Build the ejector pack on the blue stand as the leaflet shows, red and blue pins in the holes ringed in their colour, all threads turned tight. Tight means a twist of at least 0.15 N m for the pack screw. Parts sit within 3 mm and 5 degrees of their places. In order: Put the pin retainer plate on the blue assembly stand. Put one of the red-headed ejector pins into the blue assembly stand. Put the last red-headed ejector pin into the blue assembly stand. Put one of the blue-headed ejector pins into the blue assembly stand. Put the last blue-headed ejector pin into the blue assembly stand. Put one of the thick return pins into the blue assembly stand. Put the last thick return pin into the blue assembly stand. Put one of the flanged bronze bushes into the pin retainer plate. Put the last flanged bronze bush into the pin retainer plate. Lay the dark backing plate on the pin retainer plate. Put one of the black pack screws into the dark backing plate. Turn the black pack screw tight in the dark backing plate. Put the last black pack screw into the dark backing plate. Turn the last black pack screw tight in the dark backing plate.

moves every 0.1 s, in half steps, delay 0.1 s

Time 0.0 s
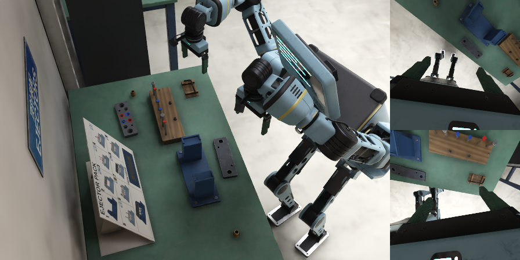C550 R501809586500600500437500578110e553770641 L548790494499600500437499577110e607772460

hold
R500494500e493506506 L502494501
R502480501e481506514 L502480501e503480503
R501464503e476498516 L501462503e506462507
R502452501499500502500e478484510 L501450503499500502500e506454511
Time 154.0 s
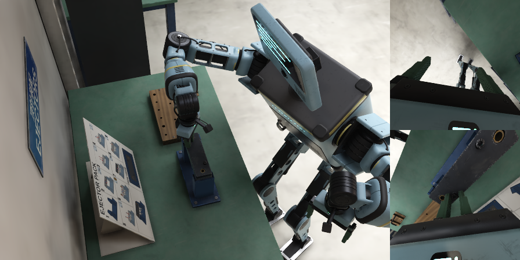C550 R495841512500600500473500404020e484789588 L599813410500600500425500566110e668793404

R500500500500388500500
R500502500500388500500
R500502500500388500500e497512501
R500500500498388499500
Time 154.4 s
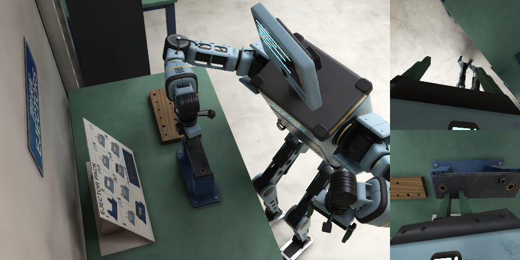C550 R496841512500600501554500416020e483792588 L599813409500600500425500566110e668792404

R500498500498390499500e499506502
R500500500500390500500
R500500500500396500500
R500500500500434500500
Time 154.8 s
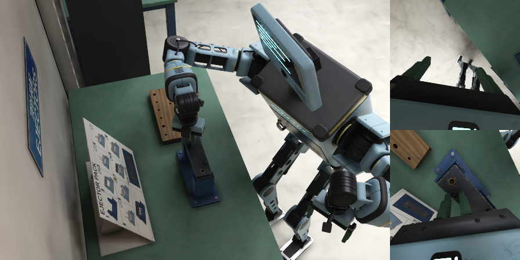C550 R496840512500600500598500482020e483794588 L599813410500600500425500566110e668793404

hold
hold
R500500500500500500481
hold
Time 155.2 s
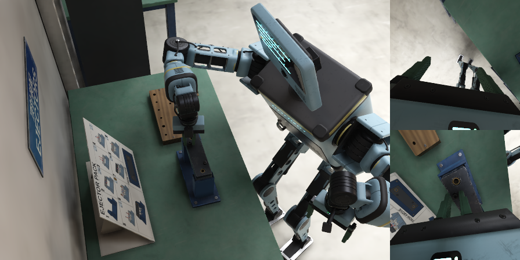C550 R495840512500600500600500502020e483795587 L599813410500600500425500566110e668793404

hold
hold
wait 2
R498500499500546500500e502490501
R498500499500594500500
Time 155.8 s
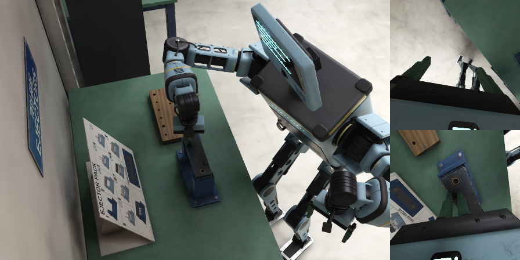C550 R496840512500600500600500502012e483795587 L599813410500600500425500566110e668793404

R498500499500612500500e503488499
R498500499500612500500
R498500499500610500500e503486503
R498500499500610500500
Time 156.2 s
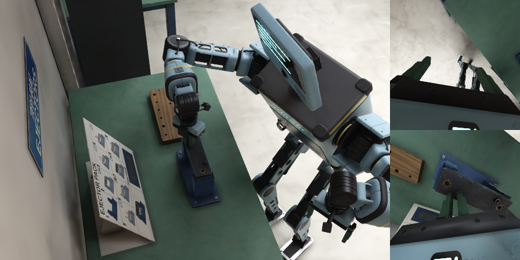C550 R496840512501600500574500433012e483793588 L599813410500600500425500566110e668793404

R498500499500610500500
R498500499502612501500e503486499
R498500499502612501500
R499500497500610500500
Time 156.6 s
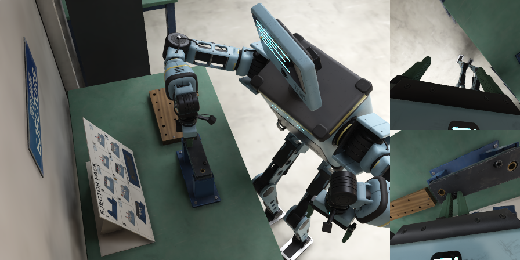C550 R496840512501600500500500400012e484790588 L599813410500600500425500566110e668792404

R499500497499612502500e504484502
R499500497499612502500
R499502497500612500500
R499502497500610500500e504486502
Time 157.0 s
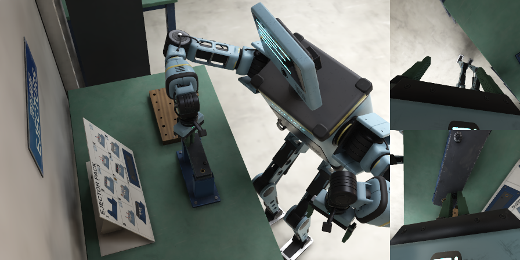C550 R496840512500600500426500433012e484788588 L599813410500600500425500566110e668792404

R499502497500612500500
R499502497500610500500
R499502497500612500500e504486500
R499502497500612500500
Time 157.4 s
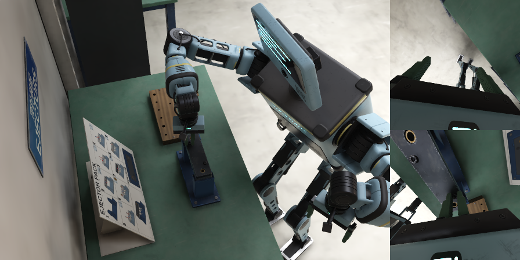C550 R496841512500600500400500509012e485786588 L599813410500600500425500566110e668793404

R499502497499612502500
R499502497499610502500e504484500
R499502497500612500500
R498502499500612500500e506482500
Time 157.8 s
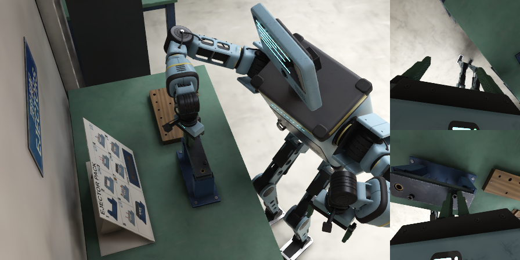C550 R496841512500600500440500580012e486782588 L599812410500600500425500566110e668792404

R498502499500610500500
R498502499499612502500e507482499
R498502499499612502500
R498502499500610500500e508480497
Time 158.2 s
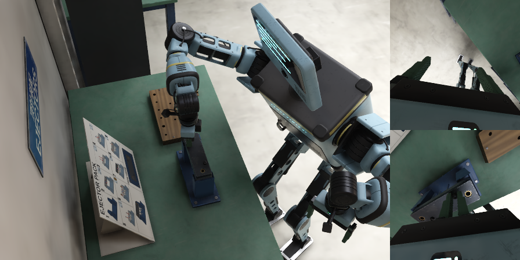C550 R496841512500600500519500598012e487779588 L599813410500600500425500566110e668793404

R498502499500610500500
R498502499500604500510
R498502499500564500507
R498500499500524500500
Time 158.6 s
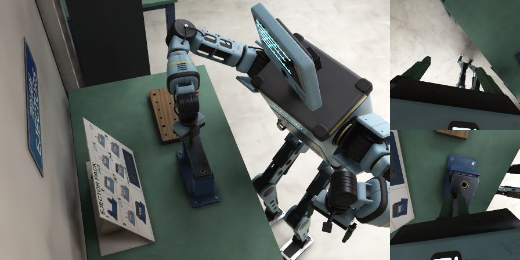C550 R496841512501600500584500554016e489775588 L599813410500600500425500566110e668792404

hold
R502500501500492500500
R502500501500452500500e500500500
R500500500500412500500
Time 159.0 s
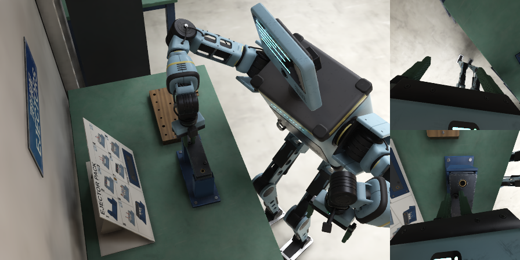C550 R495841512501600500588500547019e489775588 L599813410500600500425500566110e668792404

R500500500500394500500
R500502500500390500500e493518501
R500500500500388500500
R500500500500388500500
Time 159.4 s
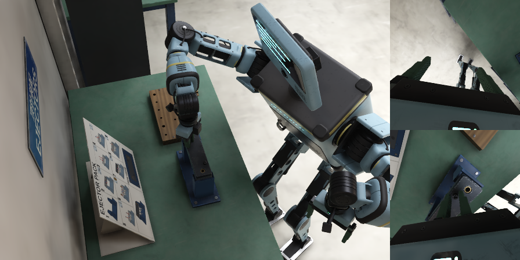C550 R496841512500600500534500594019e488778588 L599813410500600500425500566110e668793404

R500500500500388500500e496512500
R500500500500388500500
R500500500500390500500
R500502500500388500500e496514500
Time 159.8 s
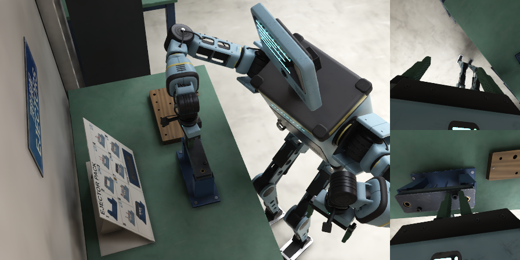C550 R496841512500600500453500588019e486781588 L599813410500600500425500566110e668792404

R500500500500388500500
R500500500500388500500
R500500500500388500500e496512498
R500500500500388500500
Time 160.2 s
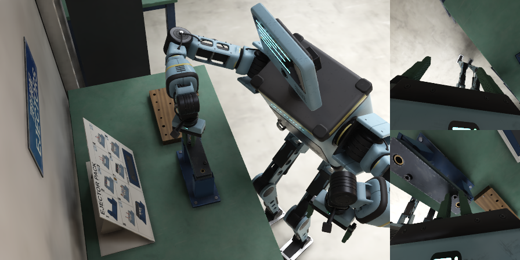C550 R496841512500600500403500524019e485785588 L599813410500600500425500566110e668793404

R500500500500388500500
R500502500500388500500e497510501
R498500499500388500500
R500500500500388500500
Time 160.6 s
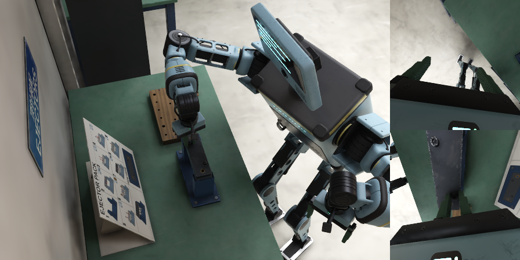C550 R496841512500600500417500445019e484788588 L599813409500600500425500566110e668792404

R500500500500388500500e497510501
R500500500500390500500
R500498500500388500500
R500500500500388500500e498508499
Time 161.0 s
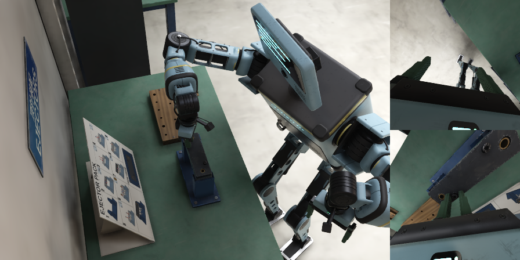C550 R495841512500600500485500401019e484790588 L599813410500600500425500566110e668793404

R500500500500388500500
R500500500500388500500
R500502500500390500500e497512501
R500500500498390499500
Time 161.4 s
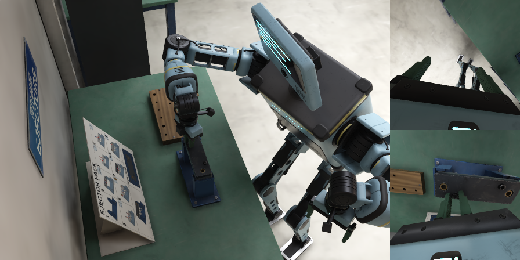C550 R496841512500600500564500423019e483793588 L599813410500600500425500566110e668792404

R500500500500388500500e499506497
R500500500500396500500
R500500500500434500500
R500502500
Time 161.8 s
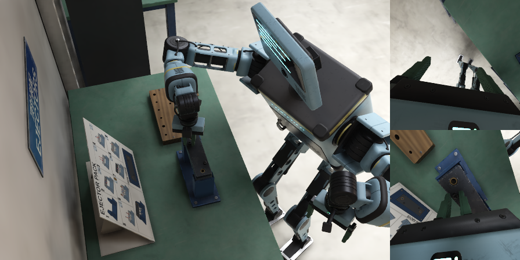C550 R495841512500600500600500493019e483794587 L599813410500600500425500566110e668792404

R500500500500496500500
R500500500500500500481
hold
hold
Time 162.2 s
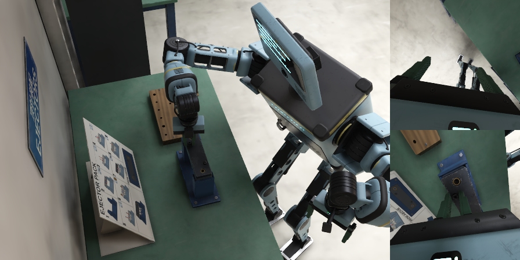C550 R496841512500600500600500505013e483795587 L599813410500600500425500566110e668792404

hold
hold
hold
R498500499500546500500e501494503
R498500499500592500500
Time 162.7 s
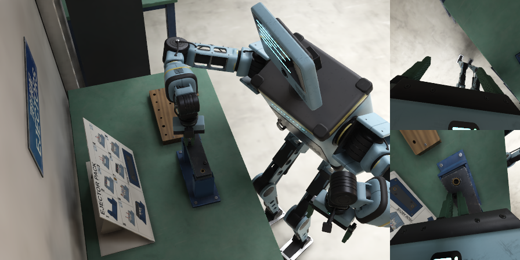C550 R496841512500600500600500500012e483795587 L599813410500600500425500566110e668792404

R498500499500610500500e503488499
R498500499500612500500
R498500499499612502500e503486503
R498500499500612500500
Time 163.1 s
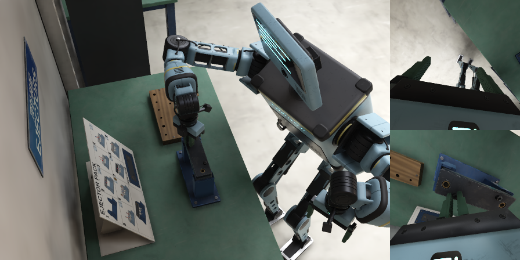C550 R496841512501600500569499427012e483793588 L599813410500600500425500566110e668792404

R498500499500614500500
R498500499502612501500e503486499
R498500499502612501500
R499500497500610500500e503486497
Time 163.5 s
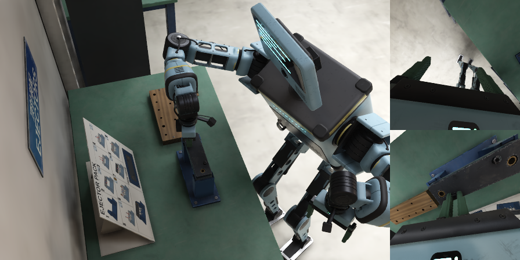C550 R496841512501600500492500400012e484791588 L599812410500600500425500566110e668792404

R499500497500610500500
R499500497500612500500e504486502
R499500497500614500500
R499500497502612501500
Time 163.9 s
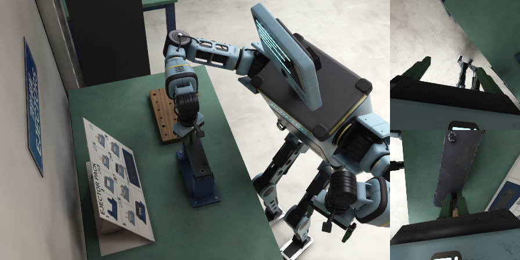C550 R496841512501600500421500439012e484788588 L599813410500600500425500566110e668793404

R499500497502612501500e504482502
R499500497499612502500
R499500497499612502500
R499500497500610500500e504486502
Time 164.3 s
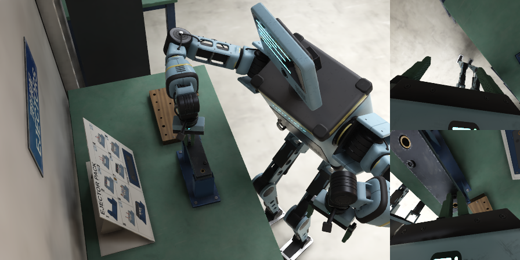C550 R496841512500600500402500518012e485785588 L599813410500600500425500566110e668792404

R499500497500612500500
R499500497500612500500
R499500497499612502500e506482500
R499500497499612502500
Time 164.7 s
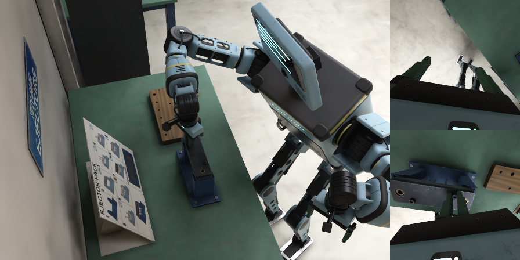C550 R496841512501600500448500585012e486783588 L599813410500600500425500566110e668792404

R498500499499610502500
R498500499500612500500e506482500
R498500499500612500500
R498500499499612502500
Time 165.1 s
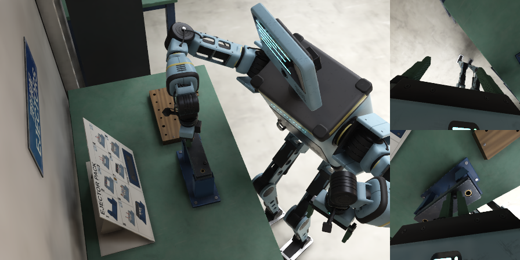C550 R496841512501600500528500596012e487779588 L599813410500600500425500566110e668793404

R498500499499612502500e508480497
R498500499500606500510
R498500499500564500508
R500500500500516500500
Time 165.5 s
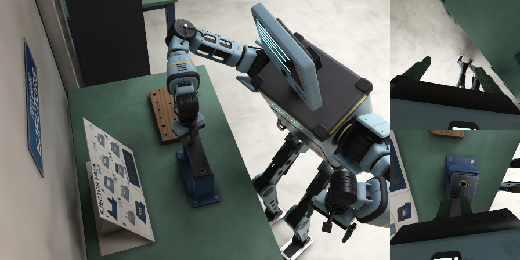C550 R495841512501600500587500549022e488776588 L599813409500600500425500566110e668792404

R500500500500458500500
R500500500500410500500e496512500
R500502500500390500500
R500500500499390502500e496514500
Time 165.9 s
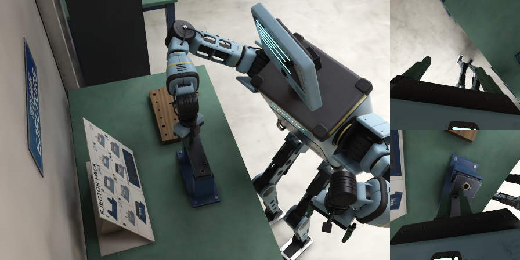C550 R495841512501600500561500579020e488777588 L599813410500600500425500566110e668792404

R500500500500390500500
R502500501500388500500e496512500
R500500500500388500500
R500500500500388500500
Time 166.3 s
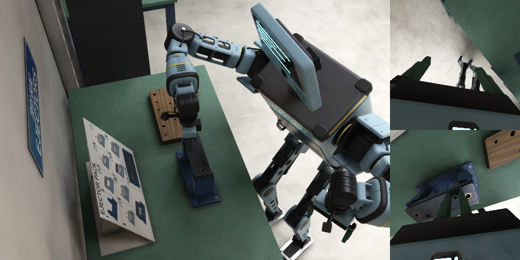C550 R496841512500600500482500598020e487780588 L599813410500600500425500566110e668793404

R500502500500390500500e496514500
R500500500500390500500
R500500500500388500500
R500500500500388500500e496512498
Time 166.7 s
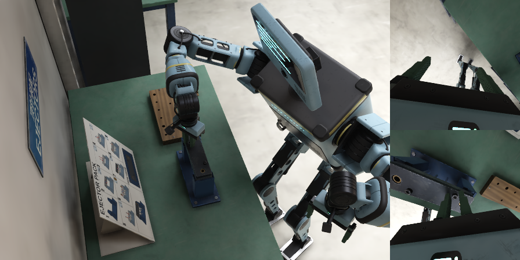C550 R496841512500600500415500553020e486784588 L599813410500600500425500566110e668793404

R500500500500388500500
R500500500500388500500
R500502500500390500500e497512497
R500500500500388500500
